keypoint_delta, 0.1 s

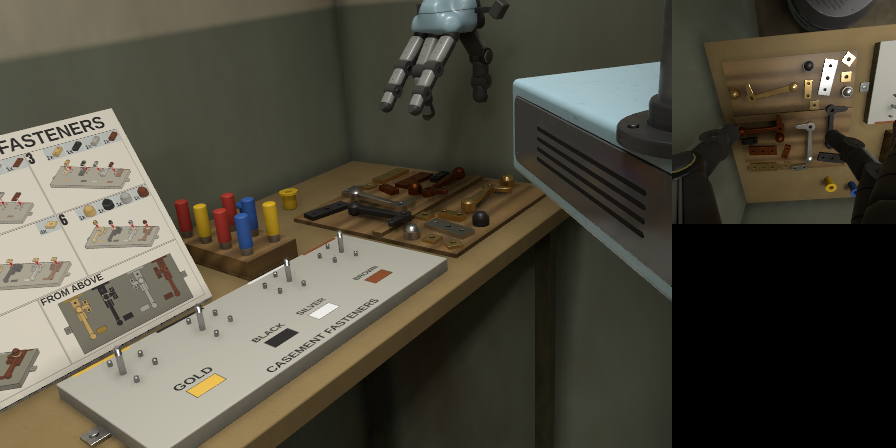R 173 205 1069, 0 100 0, -76 0 -65, 109, tips 0 -69 176, 30 125 157, 0 63 178, -30 125 157. Base. Camera 401, -4 35 93, 99 11 0

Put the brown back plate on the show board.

R495512512497501480503501522t500506499i500500500m500489500r500500500 B500500500
